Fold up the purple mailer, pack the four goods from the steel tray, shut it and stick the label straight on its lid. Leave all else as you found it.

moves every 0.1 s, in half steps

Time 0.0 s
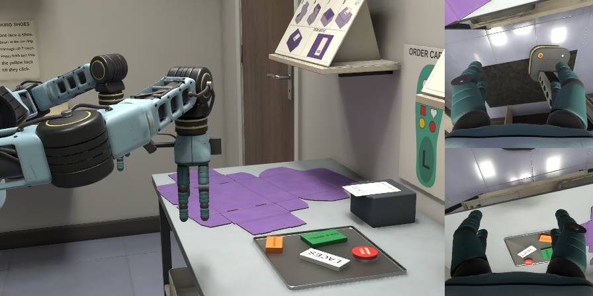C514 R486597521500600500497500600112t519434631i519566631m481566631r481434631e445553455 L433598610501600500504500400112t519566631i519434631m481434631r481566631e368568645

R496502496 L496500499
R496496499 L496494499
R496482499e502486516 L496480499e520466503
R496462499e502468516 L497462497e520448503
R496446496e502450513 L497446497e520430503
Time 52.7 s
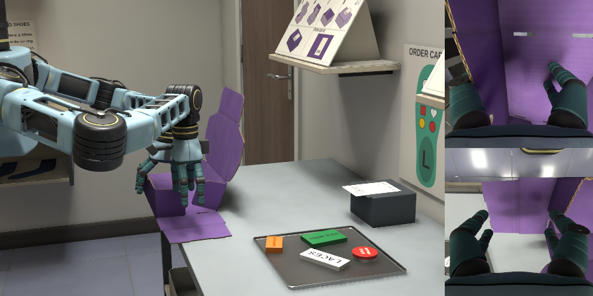C514 R478613587500600500475500597094t519445631i519555631m481554631r481445631e441565519 L455628643482598495595519525093t519554632i519445631m481445631r481553632e410574701

R496474550t500505500m500495500r500504500 Li500503501m500503501r500500501
R496476552t500505500i500496500m500495500r500504500 Lt500501500i500501500m500501500r500501500
R498476551t500505500i500496500m500495500r500504500 Lt500502500m500500501r500502500
R498478551t500505500i500490500m500495500r500510500 Li500499500m500499500
R498480548t500505500i500496500m500495500r500504500 Lt500502500r500502500
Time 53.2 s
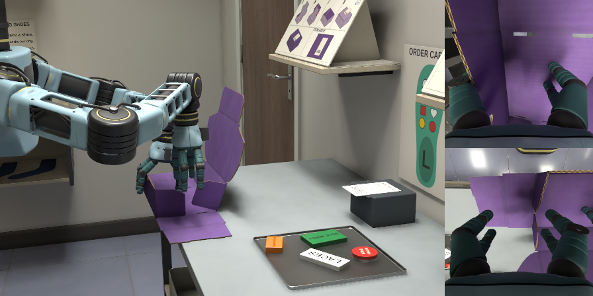C514 R478608597500600500475500597079t519453631i519548631m481547631r481452631e446564527 L455628643482598495595519525092t519554632i519445631m481445631r481553632e410574701

R495486545t500505500i500496500m500495500r500504500 Lr500502500
R495498537t500505500i500496500m500495500r500504500
R493510530t500505500m500495500r500509500 Lt500502500r500502500
R493518524t500505500i500496500m500495500r500504500 Lm500501501
R493522521t500505500i500495500m500495500r500504500 Lr500503500
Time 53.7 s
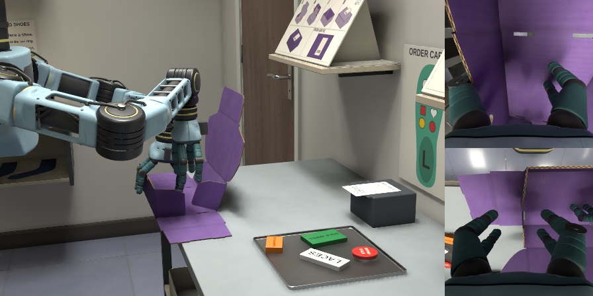C514 R477607605500600500475500597065t519460631i519542631m481540631r481460631e448564534 L455628643482598495595519525094t519554632i519444631m481444631r481553632e410574701

Rr500504500
R497510509i500495500 Lr500502500
Rt500504500i500494500m500494500r500506500 Lt500501500i500503501m500504501r500501500
Rt500501500i500498500m500499500r500501500 Lt500499500i500504501m500505501r500499500
hold
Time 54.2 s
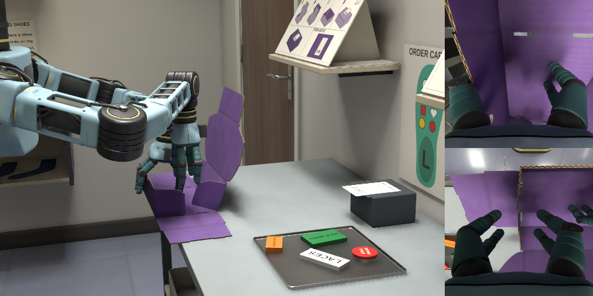C514 R476609606500600500475500597054t519465631i519535631m481534631r481465631e448565535 L455628643482598495595519525093t519554632i519445631m481444631r481553632e410574701

hold
Rt500499500 Lt500501500i500502501m500502501
R499504499t500501500i500499500m500499500r500501500 Lt500502500i500501500m500501500r500502500
R500514500t500505499i500493499m500493499r500507499
R499524501t500505500i500495500m500495500r500505500 Li500500501r500502500
R499534501t500503500i500495500m500495500r500505500 Lt500502500i500500501m500500501r500502500
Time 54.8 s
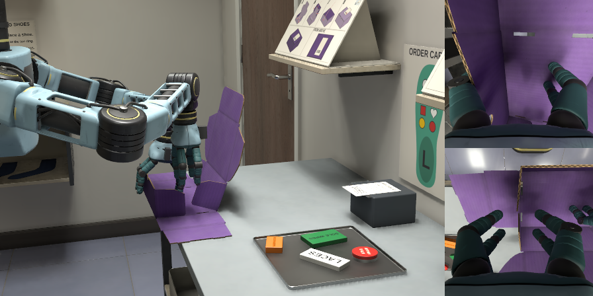C514 R476610606500600500475500597047t519468631i519532631m481531631r481469631e448565535 L455628643482598495595519525093t519554632i519445631m481445631r481553632e410574701

R499536501t500507499i500489498m500489498r500511498
R499538501t500502500i500497500m500497500r500503500 Li500501500
R499538501t500506499i500491498m500491498r500509498 Lt500501500i500504501m500503501r500501500
R497538503t500501500i500499500m500499500r500502500 Lt500498500i500507501m500507501r500497501
R500538503t500505500i500492499m500492499r500508499 Li500507501m500508501r500496501
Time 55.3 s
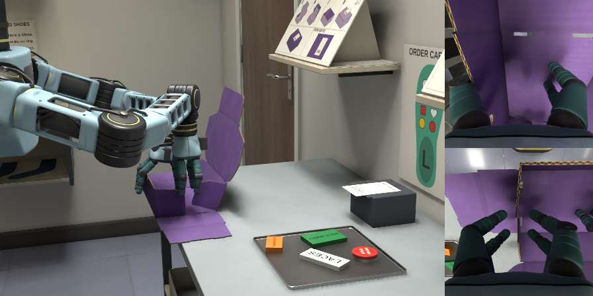C514 R476617607500600500475500597032t519475630i519523630m481523630r481477630e447568535 L455628643482598495595519525093t519554632i519445631m481444631r481553632e410574701

R500538503t500499501i500501501m500501501r500499501
R499536501t500505499i500493499m500493499r500507499 Lt500501500i500502500m500503500r500499500
R497526500t500502500i500502501m500502501r500498501 Li500500501m500500501r500501500
Rt500504499i500495499m500495499r500505499 Lt500502500i500499500m500499500r500502500
Rt500499501i500503501m500504501r500496501 Li500499500m500499500
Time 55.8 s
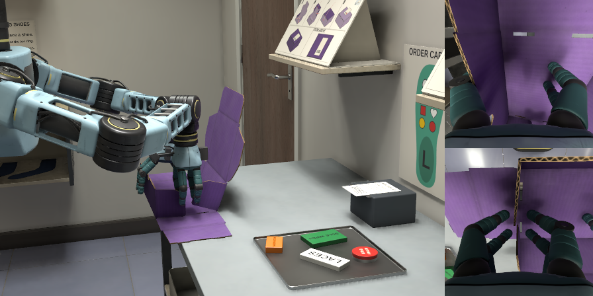C514 R476623607500600500475500597025t519478630i519520630m481519630r481481630e446570535 L455628643482598495595519525092t519554632i519446632m481446632r481553632e410574701

Rt500503501i500497501m500498501r500503501 Lt500502500m500499500r500502500
Li500499500
Rt500504501i500496501m500497501
Rt500505500i500495500m500496500r500505500 Lr500502499
Rt500505500i500495500m500495500r500505500
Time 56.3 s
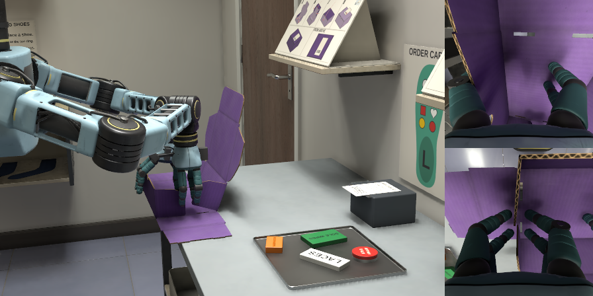C514 R476623607500600500475500597017t519483631i519516631m481517631r481484631e446570535 L455628643482598495595519525094t519554632i519444631m481444631r481553632e410574701

Rt500506500i500495500m500495500r500505500
Rt500505500i500495500m500496500r500505500 Lm500501500r500502500
Rt500506500i500495500m500495500r500505500
Rt500506500i500495500m500495500r500505500
Rt500506500i500495500m500495500r500505500
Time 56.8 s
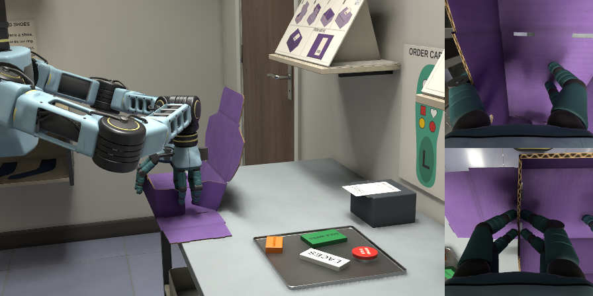C514 R476623607500600500475500597001t519491632i519509631m481510631r481491631e446570535 L455629643482598495595519525094t519554632i519444631m481444631r481556631e410574701

Rt500501500i500499500m500495500r500505500
Rt500504498i500495498m500496498r500505498
Rt500509495i500486493m500489494r500512493
Rt500514493i500480489m500482490r500519489
Rt500514493i500478488m500480489r500520489
Rr500519489
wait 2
R496504510
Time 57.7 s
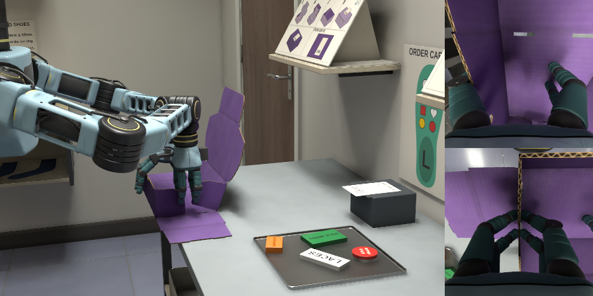C514 R476623607500600500475500597000t519494631i519507631m481508630r481494631e446570535 L455629643482598495595519525095t519554632i519443631m481444631r481556631e410574701

R492506517
R489512517
R486518511
R484526504
R482532502
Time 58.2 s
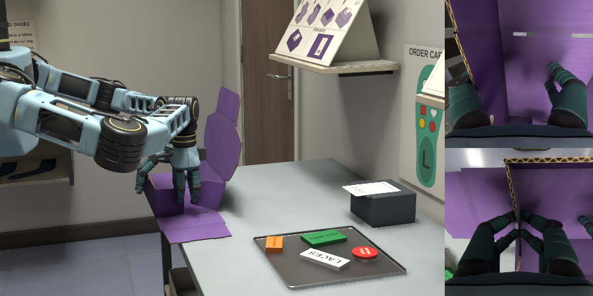C514 R475624610500600500475500597000t518494631i519507631m481508630r481494630e447571537 L455629643482598495595518525094t519553632i519444631m481444631r481555631e410574701

R480540497
R482546496 Lt500503499
R486548497
R490546499
R493540499
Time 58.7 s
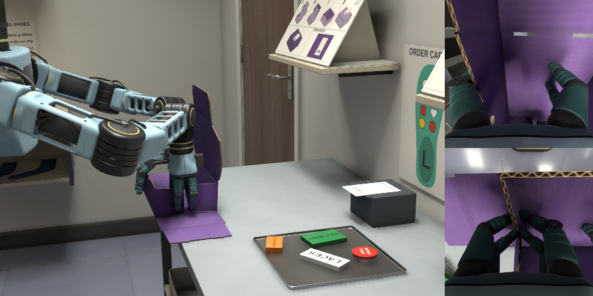C514 R473629609500600500475500597000t517493631i519506630m481508631r481494630e446573537 L455629643483598495595518525094t519554631i519444631m481444631r481556631e410574701

hold
hold
Ri500481490
R496526499
hold
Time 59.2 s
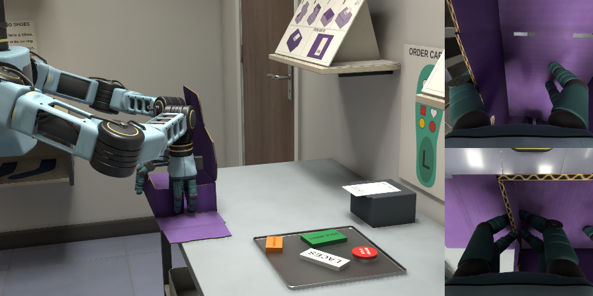C514 R473629609500600500475500597000t517493631i519506630m481508631r481494630e446573537 L455629643483598495595518525094t519555631i519444631m481444631r481556631e410574701

R496526499t501512494i500484492m500483491r500516491
R496530499t501511495i500486493m500485492r500515492
Rt501510496i500487494m500486493r500513493 L496494501499500504500
Ri500488495m500487494r500512494 L496458501497500500500
Rt501509497m500488495 L497426500494496492500t500500501i500501500r500498500
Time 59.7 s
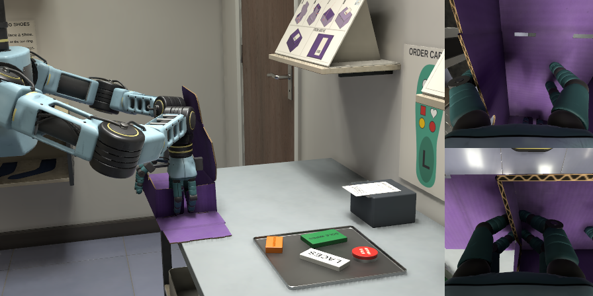C514 R473630609500600500475500597000t518493630i519506630m481508630r481494630e445574536 L454627643482598495595518525095t519556631i519444631m481444631r481556631e410574701

Ri500489495r500511495 L500406497491494477500t500500501i500499500r500499500
Ri500489496m500489496 L506408494488492469500
Ri500490496r500511496 L507434496490494473500i500499500r500501500
Rt501509497r500510496 Lt500500499
hold
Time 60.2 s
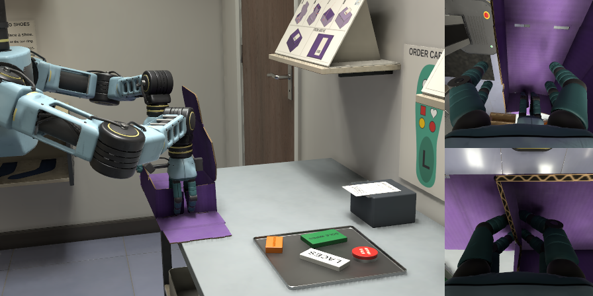C514 R473631609500600500475500597000t518492631i519506630m481508630r481494630e445574536 L456611642499599488596504528096t519556632i519444631m481444631r481556631e408569708

hold
Rm500490496
R499502499500500500500
hold
hold
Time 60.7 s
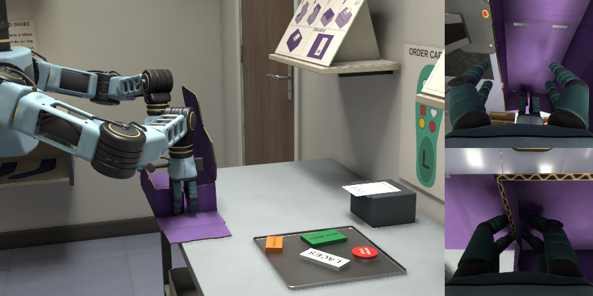C514 R473630609500600500474500597000t518493631i519507630m481508631r481494630e445574536 L456611642499599488596504529096t519556631i519444631m481444631r481556631e408569708

hold
hold
R494516497 L500478497497498492500
R493524496 L507454493493496482500
R493526496 L518424484488496475500
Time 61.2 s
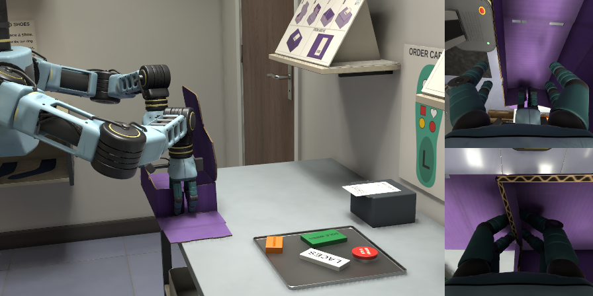C514 R473631609501600500475500597000t518493631i519507630m481508631r481494630e445574536 L457607642505599486595499530096t519556631i519444631m481444631r481556631e407568709

L531404477487496473500m500499500
L542390471484496473500
L546390470486496475500t500501500
L552420481489496483500
L558456495i500499500r500501500
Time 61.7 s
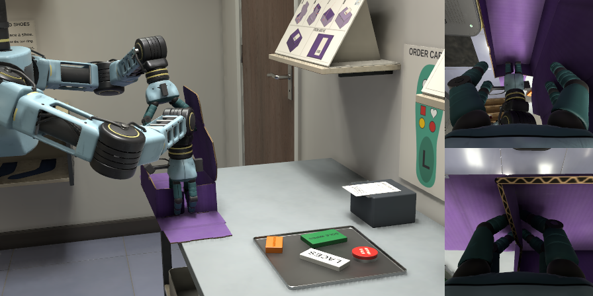C514 R473631609501600500475500597000t518493631i519507630m481508630r481494630e445574536 L466587637521595478594487533097t519557631i519444631m481444631r481556631e410561707

L561486506496498499500
L564500512499498501500m500499500r500502500
L562504514499498504500
L557506519499494504500t500503500i500498500m500498500r500505499
L517512545499478504500
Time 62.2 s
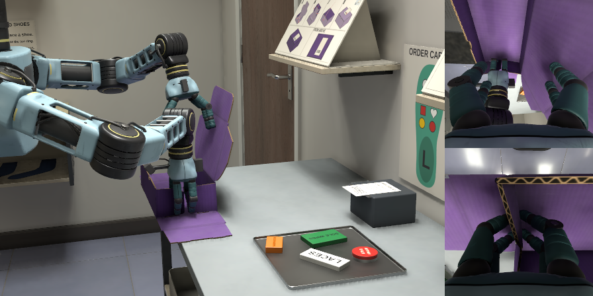C514 R473631609501600500474500597000t518493631i519507630m481508630r481494630e445574536 L478586640519595477593490535098t519556631i519442631m481442631r481557631e414558703

L474518578499460504500t500506500i500497500m500497500r500507499
R493522496499502501500 L437524604500446506500t500506500r500506499
L423528615500440508500i500498500m500498500r500507499
L429538615504438516500t500501500r500507499
L440548612506436523500i500498500m500498500r500507499
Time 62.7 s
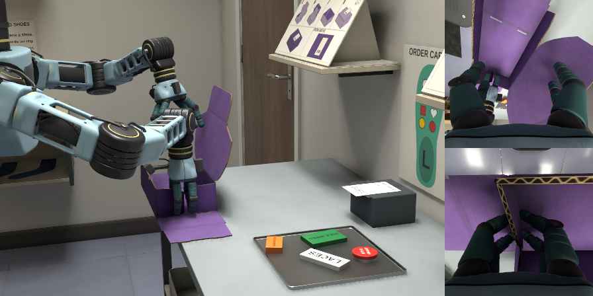C514 R473631609501600500475500597000t518493631i519507630m481508630r481494630e445574536 L467591660522596485575494566108t519563631i519439631m481439631r481562631e402561717

L450556608509434525500i500499500
L456560608509434528500t500501500i500498500m500498500r500505499
L457562606512434528500i500499500
L461564602510434527500t500501500i500498500m500498500
L473568588509434520500t500501500i500499500r500498500
